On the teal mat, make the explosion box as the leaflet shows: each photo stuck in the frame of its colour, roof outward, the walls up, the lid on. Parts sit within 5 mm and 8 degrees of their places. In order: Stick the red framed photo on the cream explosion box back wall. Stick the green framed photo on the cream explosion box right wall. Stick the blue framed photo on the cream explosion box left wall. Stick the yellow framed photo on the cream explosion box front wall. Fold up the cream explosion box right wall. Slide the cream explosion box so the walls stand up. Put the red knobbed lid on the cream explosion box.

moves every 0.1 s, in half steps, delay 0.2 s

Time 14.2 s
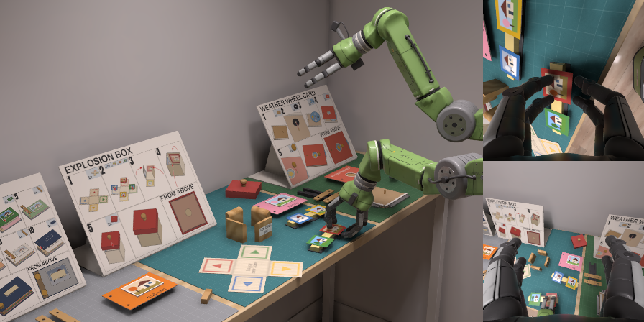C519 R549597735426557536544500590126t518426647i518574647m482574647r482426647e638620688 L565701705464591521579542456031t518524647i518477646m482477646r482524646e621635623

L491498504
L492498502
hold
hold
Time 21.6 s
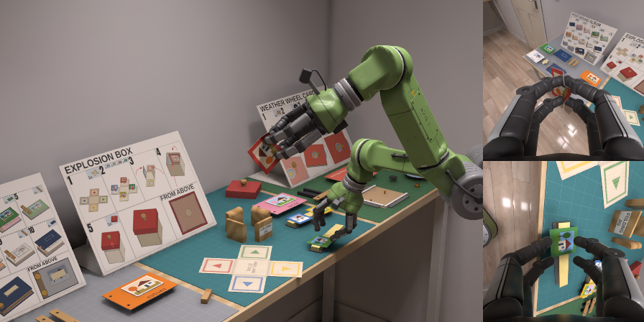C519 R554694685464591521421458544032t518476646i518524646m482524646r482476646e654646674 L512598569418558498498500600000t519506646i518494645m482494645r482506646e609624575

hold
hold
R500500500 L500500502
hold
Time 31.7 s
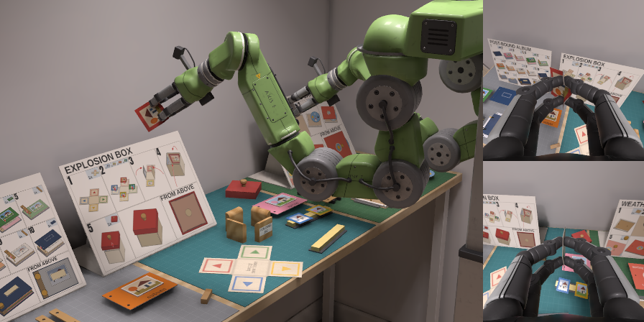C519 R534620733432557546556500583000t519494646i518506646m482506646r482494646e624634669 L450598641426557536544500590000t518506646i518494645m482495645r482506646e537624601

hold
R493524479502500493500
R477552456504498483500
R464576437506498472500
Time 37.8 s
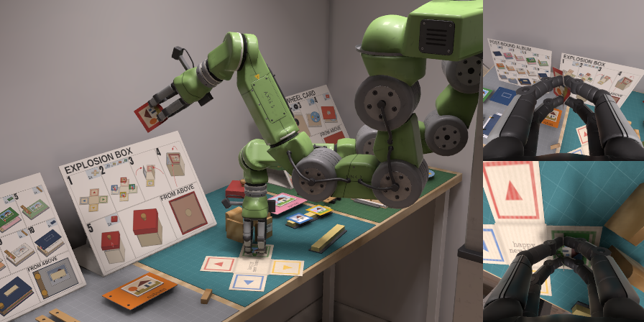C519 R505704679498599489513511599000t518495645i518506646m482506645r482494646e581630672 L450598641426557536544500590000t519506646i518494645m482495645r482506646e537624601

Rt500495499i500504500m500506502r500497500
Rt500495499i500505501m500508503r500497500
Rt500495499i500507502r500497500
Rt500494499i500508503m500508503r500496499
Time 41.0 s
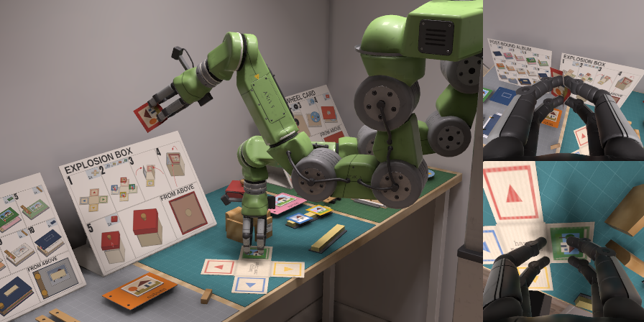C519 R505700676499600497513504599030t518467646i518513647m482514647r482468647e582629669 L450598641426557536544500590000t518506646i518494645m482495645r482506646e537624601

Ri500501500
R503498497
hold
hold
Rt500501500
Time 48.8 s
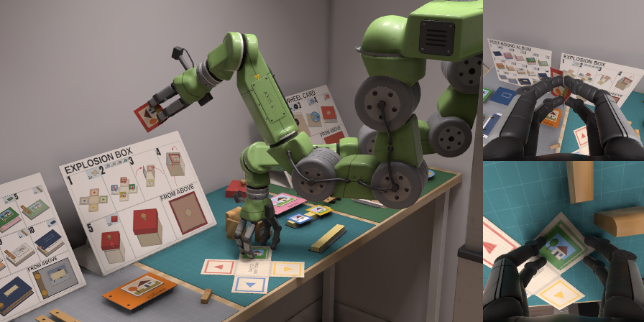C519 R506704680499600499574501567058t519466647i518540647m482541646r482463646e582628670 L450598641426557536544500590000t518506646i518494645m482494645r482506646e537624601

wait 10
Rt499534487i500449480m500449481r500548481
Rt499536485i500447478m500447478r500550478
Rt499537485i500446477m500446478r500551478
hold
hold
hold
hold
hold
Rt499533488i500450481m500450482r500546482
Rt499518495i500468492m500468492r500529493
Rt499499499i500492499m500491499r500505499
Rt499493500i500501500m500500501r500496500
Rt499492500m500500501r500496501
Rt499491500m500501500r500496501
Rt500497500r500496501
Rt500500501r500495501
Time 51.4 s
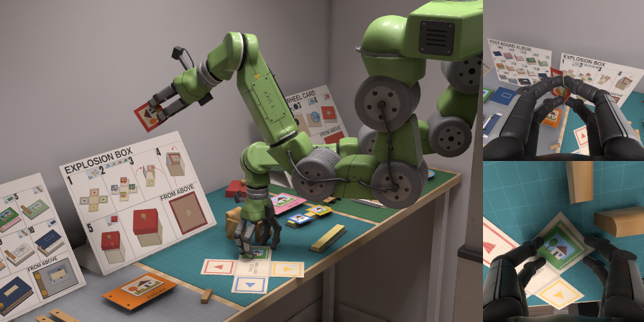C519 R506704680499600499574501567063t519461646i518540646m482541647r482461646e582628670 L450598641426557536544500590000t518506646i518494645m482494645r482506646e537624601

R504496499t500502500
R504472499t500501500r500494501
R502450500
R502446500r500501500
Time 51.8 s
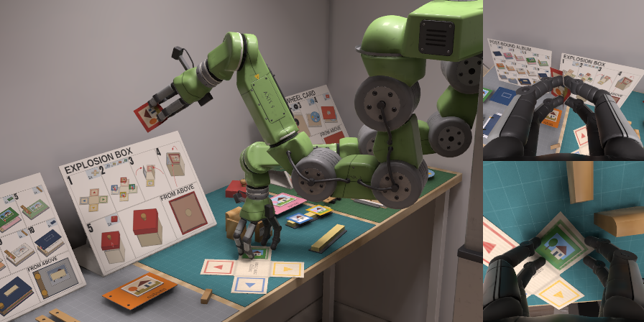C519 R506704680499600499574501567066t519458647i518541646m482541646r482459647e582628670 L450598641426557536544500590000t518506646i518494645m482494645r482506646e537624601

R504462501
R504482501
Rr500502500
hold
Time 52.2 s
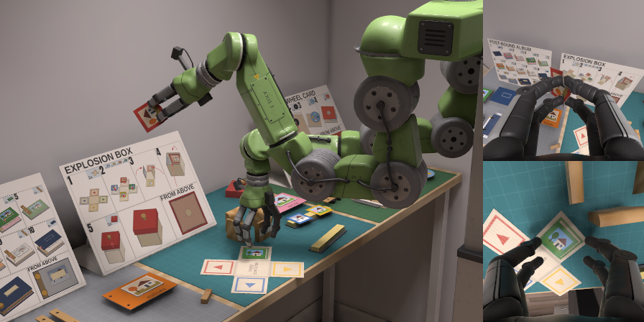C519 R506695680499600499574501567066t519459646i518541646m482541646r482457647e584625670 L450598641426557536544500590000t518506646i518494645m482494645r482506646e537624601

hold
hold
R528486522503500503500 L518524516490504500500
R553474547507502504500 L533554533478512501500
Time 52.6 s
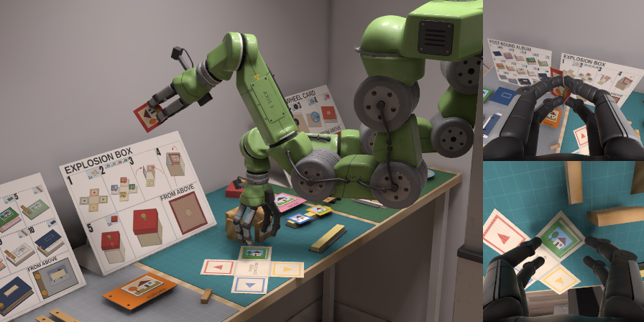C519 R506694680499600499574501567066t519459646i518541646m482541646r482459647e583624670 L449598641427558536544500590000t518506646i518494645m482494645r482506646e537624601

R575464570510502508500 L546580546466520502500
R584456584515502511500 L552596551453528501500
R582444591517502512500 L549604548444534499500
R568430593520502514500 L542604539442536498500
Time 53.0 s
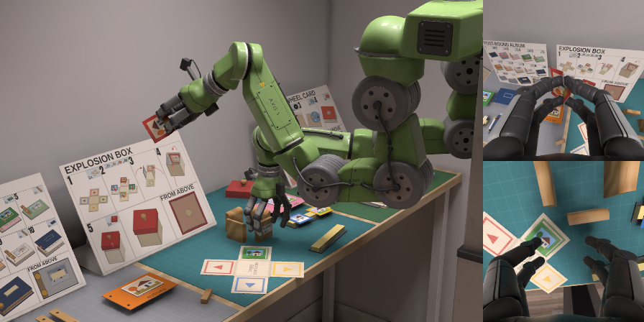C519 R515689688496600504574501567066t519459646i518541646m482541646r482459647e594626671 L455609647429562533551514585000t518506646i518494645m482494645r482506646e543629602

R546414590522504515500 L539606532443540495500
R529402586524504515500 L537606524445542493500
R518396582525504517500 L535610518445542493500
R514394581525504519500 L535612516449544492500
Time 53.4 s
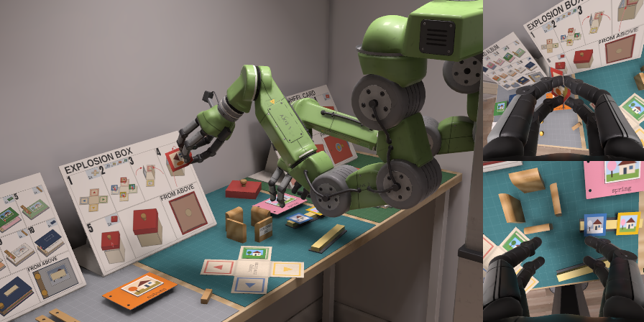C519 R530675708484597518576500565066t519459646i518541646m482541646r482459647e611626671 L465631656436574522571544555000t518506646i518494645m482494645r482506646e549636604

R516394583525504519500 L534620512452542489500
R519394580525504519500 L534624506458538490500
R528396580526504521500 L533624502473526492500
R538398579526504521500 L531616501486514495500
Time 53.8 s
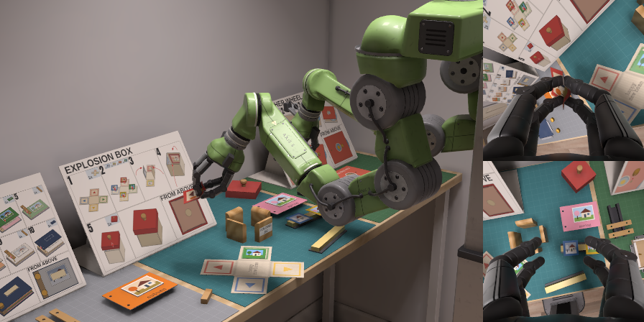C519 R533652726472590535577499563066t519459646i518541646m482541646r482459647e614625672 L472657659446584510584553510000t518506646i518494645m482494645r482506646e553641604

R548402577525504519500 L525592500496506499500
R554404577525504517500 L520566499
R554406577521504518500 L512534499
R554406577521502518500 L504510499
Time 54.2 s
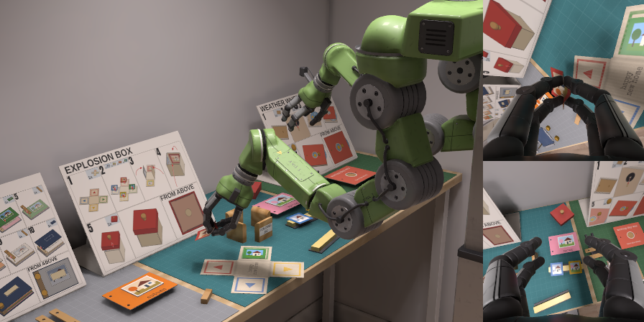C519 R540630744461577551579499561066t519459646i518541646m482541646r482459647e616625675 L478681659450587504586550491000t518506646i518494645m482494645r482506646e558647600

R553410576518502514500
R550414570515502511500
R543428558511502510500
R530448540508502506500
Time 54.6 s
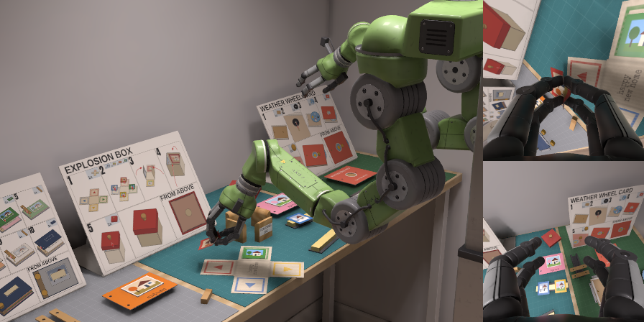C519 R552610761454564562580500560066t519459646i518541646m482541646r482459647e617624681 L480686659450587505586550492000t518506646i518494645m482494645r482506646e560649598

R517472520
hold
R501498498
hold
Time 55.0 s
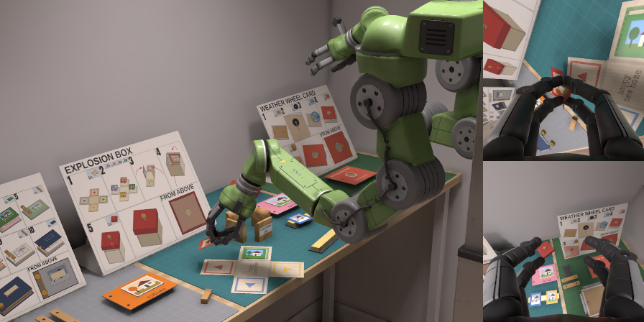C519 R559598771452558566581500559066t519459646i518541646m482541646r482459647e616620688 L480686659450587505586550492000t518506646i518494645m482494645r482506646e560649598

hold
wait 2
R499498496
Re477534532 Le497510503
Re477534532
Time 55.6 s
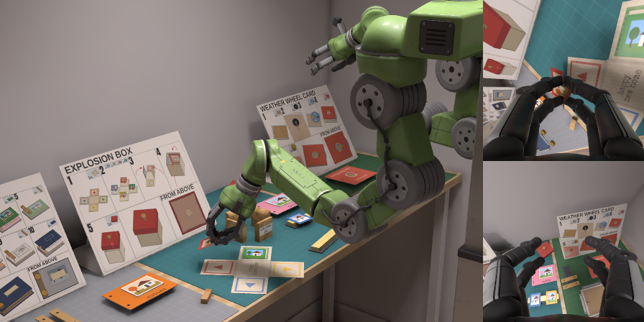C519 R559598771452558566581500559066t519459646i518541646m482541646r482459647e616620688 L480686659450587505586550492000t518506646i518494645m482494645r482506646e560649598

Re479534532
Re479534532
hold
hold
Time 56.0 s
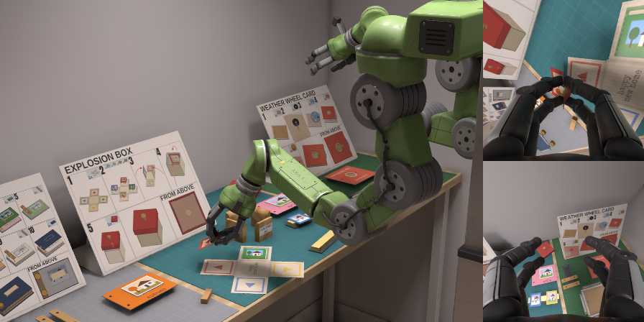C519 R558598771452558566581500559066t519459646i518541646m482541646r482459647e616620688 L480686659450587505586550492000t518506646i518494645m482494645r482506646e559650599

L496520501498500474500
L492538502495500452500
L490538500496500448500
L496534499497500455500
L500524498499500471500
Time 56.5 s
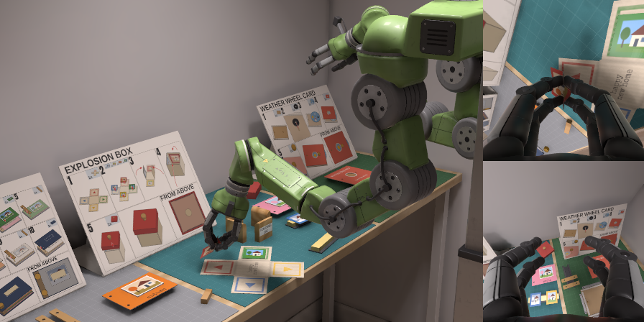C519 R559598771452558566581500559066t519459646i518541646m482541646r482459647e616620688 L479692660470595502595530490000t518506646i518494645m482494645r482506646e553647603

L503516497499500486500
L503508497
L503506497
L504508499501500496500
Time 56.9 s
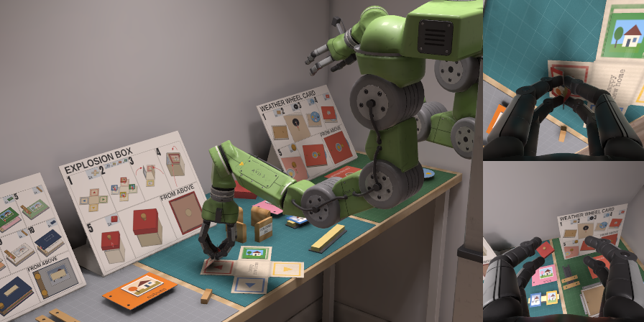C519 R558598771452558566581500559066t519459646i518541646m482541646r482459647e616620687 L479697659489599500599511490000t518506646i518494645m482494645r482506646e545643608

L506510499500500492500
L508512498499500488500
L510512498499500486500
R503498497
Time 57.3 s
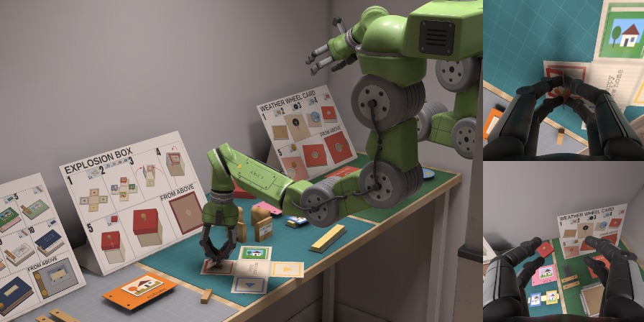C519 R558598771452558566581500559066t519459646i518541646m482541646r482459647e616620688 L480699659493600500599507490000t518506646i518494645m482494645r482506646e544643609

hold
L501500498
hold
hold
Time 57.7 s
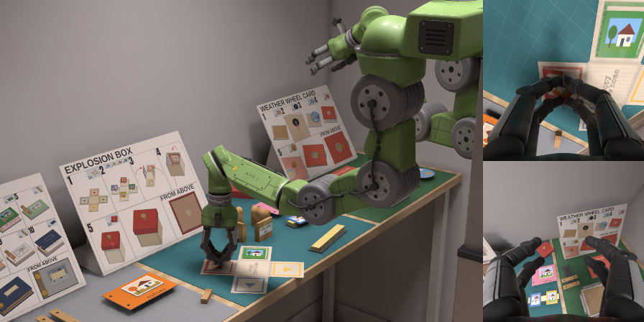C519 R558598771452558566581500559066t519459646i518541646m482541646r482459647e616620687 L481700659498600500599502490000t518506646i518494645m482494645r482506646e542642610

L506498499
L510498500
hold
hold
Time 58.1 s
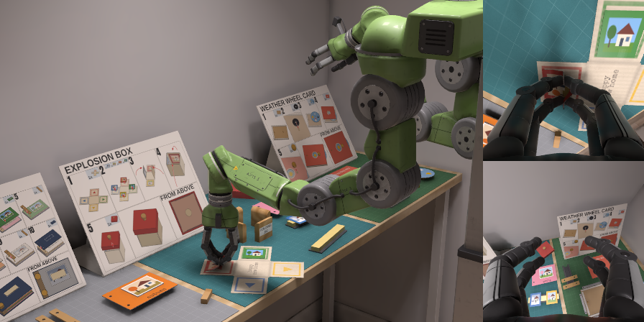C519 R558598771452558566581500559066t519459646i518541646m482541646r482459647e616620687 L482700659498600500600502490000t518506646i518494645m482494645r482506646e542642610

hold
hold
hold
hold
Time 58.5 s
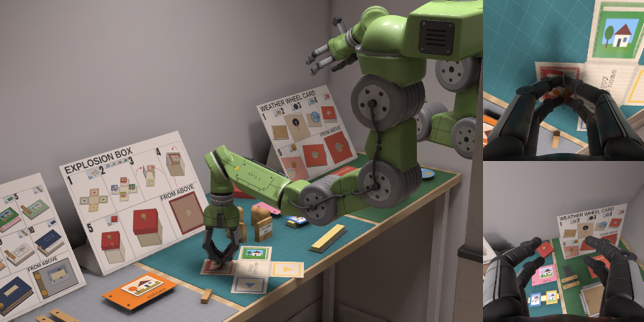C519 R558598771452558566581500559066t519459646i518541646m482541646r482459647e616620687 L483700659498600500599502490000t518506646i518494645m482494645r482506646e543642609

hold
L501498498
hold
hold
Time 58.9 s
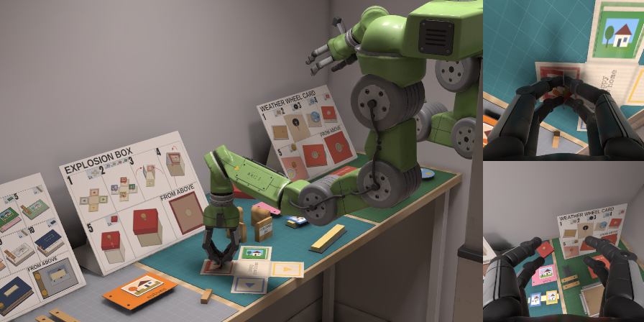C519 R558598771452558566581500559066t519459646i518541646m482541646r482459647e616620687 L483700659498600500599502490000t518506646i518494645m482494645r482506646e543642609

L500500498500502500500
L500500498500504498500
L501504498501502494500
L503508497500500490500
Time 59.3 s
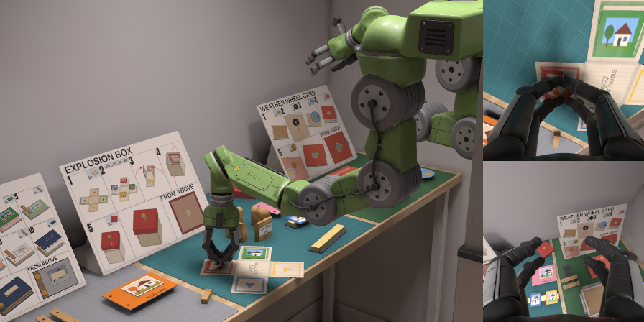C519 R558598771452558566581500559066t519459646i518541646m482541646r482459647e616620687 L483700659498600500599502489000t518506646i518494645m482494645r482506646e543642609

L501514498499500486500
L500516500498500484500
L500514500499500488500
L501510498t501484491m499513494
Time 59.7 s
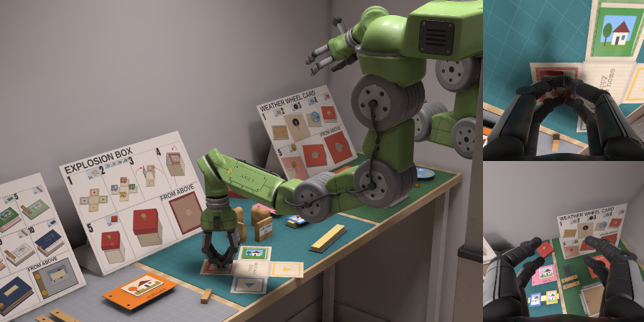C519 R558598771452558566581500559066t519459646i518541646m482541646r482459647e616620687 L483703659506600499599494489000t518505646i518494645m482495645r482506646e540641611

hold
L501508498
hold
hold
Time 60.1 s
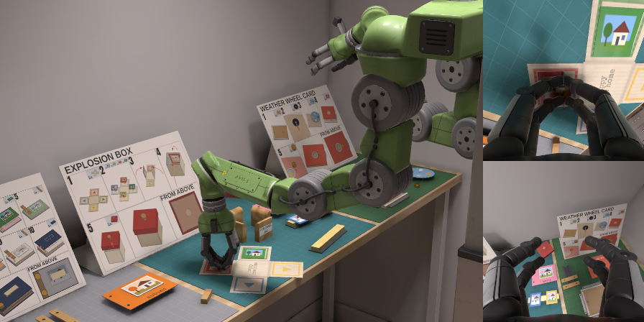C519 R559598771452558566581500559066t519459646i518541646m482541646r482459647e616620687 L483704659510599499599490489000t519505646i518494645m482495645r482507646e537640612

Lt500505499i500495501m500495501r500503500
Li500496500m500496500
Lr500503500
Lt500505499i500494502m500494502r500503500
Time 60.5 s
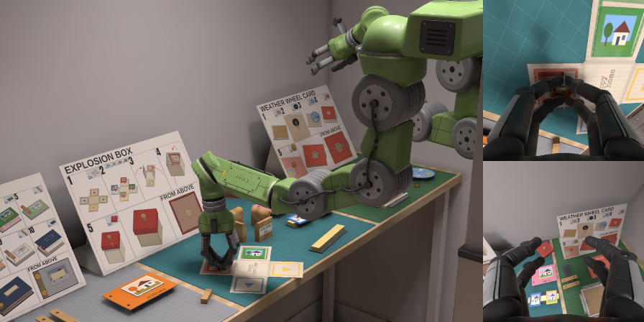C519 R559598771452558566581500559066t519459646i518541646m482541646r482459647e616620687 L483704659510599498599490489000t519507645i518494645m482495645r482508646e537640612

Lt500505499i500492503m500492503r500503500
Lt500505499r500503500
Lt500506499i500492503m500492503r500504499
hold
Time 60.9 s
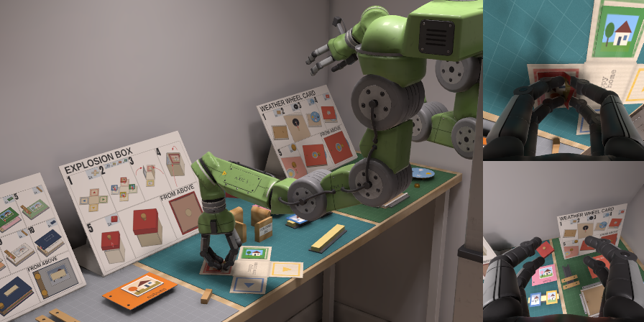C519 R558598771452558566581500559066t519459646i518541646m482541646r482459647e616620687 L483705659510599498599490489003t519513644i518494643m482495643r482512646e537640612

hold
Lt500515504i500492503m500492503r500505500
Lt500515504
Lt500515503r500505500
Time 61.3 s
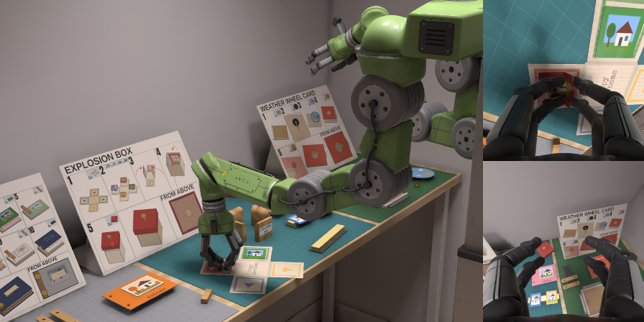C519 R558598771452558566581500559066t519459646i518541646m482541646r482459647e616620687 L483705659510599498599490489008t519518644i518494643m482495643r482514645e537640612

Lt500513501i500492503m500492503r500505500
L505500497500500498500t500505500r500505500
L508500498501500496500t500498499i500492503m500492503r500505500
L508500498501500494500
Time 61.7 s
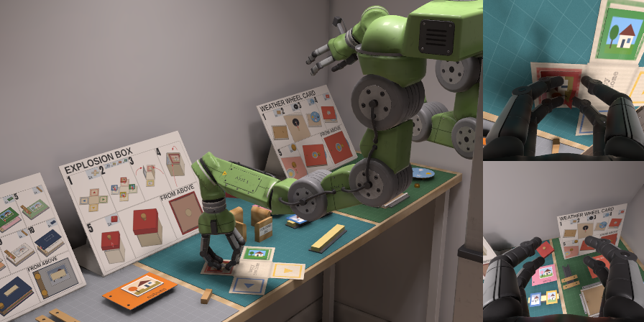C519 R559598771452558566581500559066t519459646i518541646m482541646r482459647e616620687 L483705659510599499599490489028t519536648i518492643m482493643r482518646e537640612

L505500497499500494500
L505500497499500494500
L506500499498500492500
L508500498498500492500t500498500i500500501m500499501r500507501
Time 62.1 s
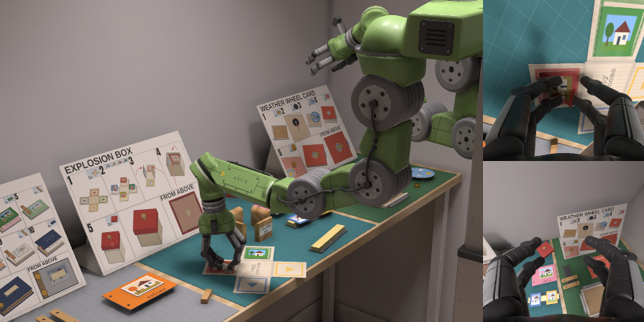C519 R558598771452558566581500559066t519459646i518541646m482541646r482459647e616620687 L484704659514599498598486489027t519533647i518490644m482491644r482520646e537640612

L510502498500500492500i500503501m500501501
L512502497t500499500m500504501r500506501
L514502497499500496500i500503501r500505500
L514502497499500496500i500500501
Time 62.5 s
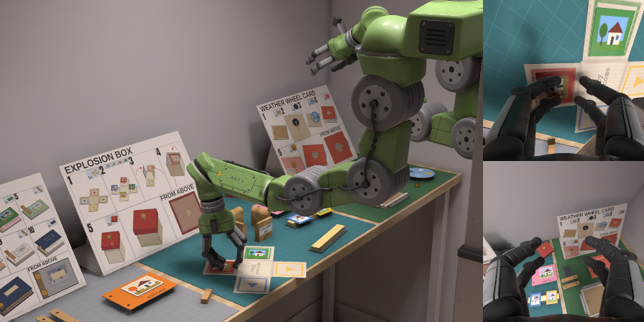C519 R558598771452558566581500559066t519459646i518541646m482541646r482459647e616620687 L485704659519598498598481489026t519531647i518490645m482490645r482527646e535638613

L514500497500500498500i500497502m500497502
L510492498499500506500
L506484499501500514500
L496478499503500522500i500497500m500497500
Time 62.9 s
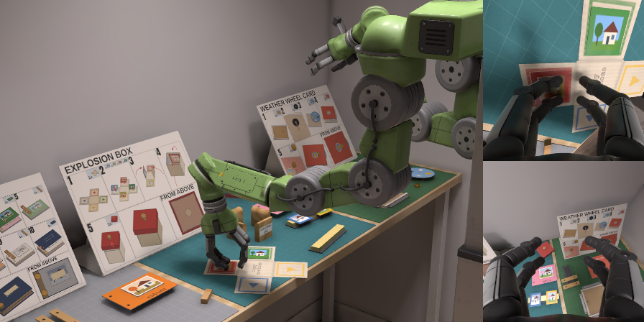C519 R558598771452558566581500559066t519459646i518541646m482541646r482459647e616620687 L488704658520598497597480489025t519531647i518490646m482492646r482531646e536638613

L486478501504500524500t500501500r500501500
L488484501502500516500m500498500
hold
L500498500500500502500r500501500
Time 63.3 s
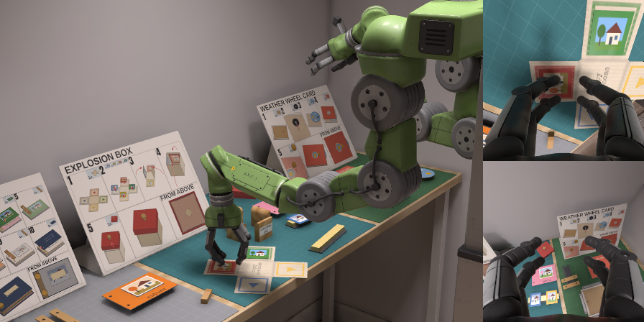C519 R559598771452558566581500559066t519459646i518541646m482541646r482459647e616620687 L486700659505600500599495489029t519532647i518487647m482488647r482532646e542640610

hold
L501500498
hold
hold
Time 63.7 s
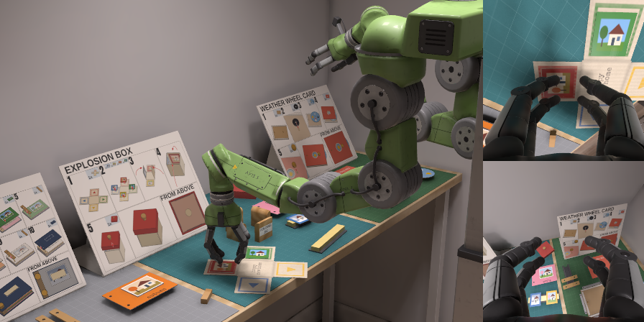C519 R558598771452558566581500559066t519459646i518541646m482541646r482459647e616620687 L485699659504600500599496489030t519532647i518487647m482488647r482532646e542641610

L502504501499498504500t500495500i500499500m500498500r500495500
L501508504500498508500t500489500r500490500
L495508505t500488500r500488500
L489504505500498502500t500488500r500488500
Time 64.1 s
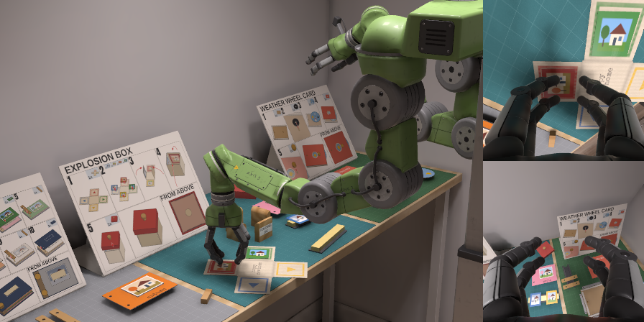C519 R558598771452558566581500559066t519459646i518541646m482541646r482459647e616620687 L485700659502600499599498489027t519530647i518486647m482487647r482530646e543641609

L489504505t500495500r500490500
L488504503500500500500t500495500r500495500
L488504503t500499500i500501500m500501500r500499500
L490506502t500495498i500507497m500507497r500495498
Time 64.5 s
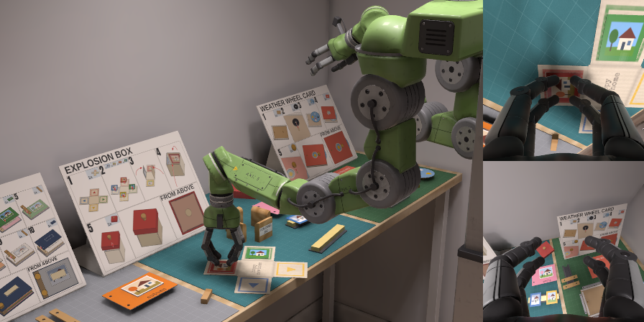C519 R558598771452558566581500559066t519459646i518541646m482541646r482459647e616620687 L483702661500600499600500490015t519517647i518486647m482486647r482517647e542641610

L496508501t500498500i500501500m500500499r500498500
L501512496t500499500i500498500m500499500
L499510488
L497504480i500498501m500498501
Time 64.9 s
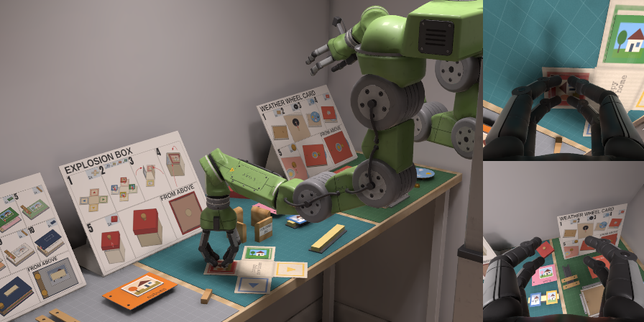C519 R558598771452558566581500559066t519459646i518541646m482541646r482459647e616620687 L481703661500600499600500490008t519513646i518489646m482489645r482514646e540641612

L505504476i500498501
L513504478
L519504487r500501501
L524504496i500499501m500499501
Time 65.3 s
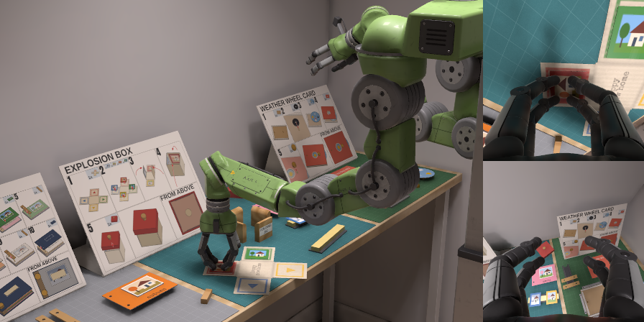C519 R559598771452558566581500559066t519459646i518541646m482541646r482459647e616620687 L481704658500600500600500490011t519514646i518487646m482487646r482513646e541642610

L520504507
L512504518r500502501
L500504518
L494504516r500502501
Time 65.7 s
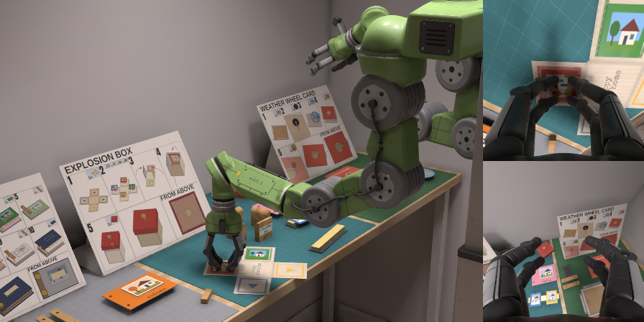C519 R559598770452558566581500559066t519459646i518541646m482541646r482459647e616620687 L485704658500600500600500490012t519514646i518486647m482486647r482513646e544643608

L486504510
L484502502
L489494497
L499484494
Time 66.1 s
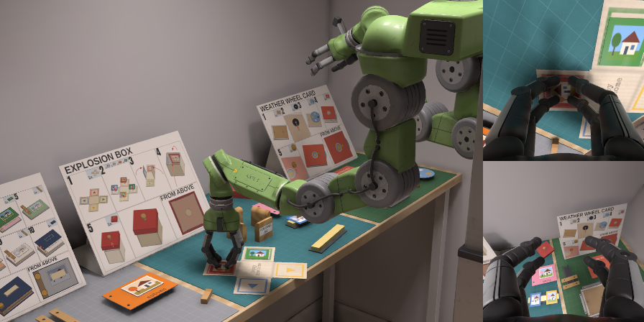C519 R559598771452558566581500559066t519459646i518541646m482541646r482459647e616620688 L483704661500600499600500490011t519514646i518487646m482487647r482515647e542642611

L505466488
L509448479r500499499e509494487
R503498497 L508438475e506492490
L505440478i500500499
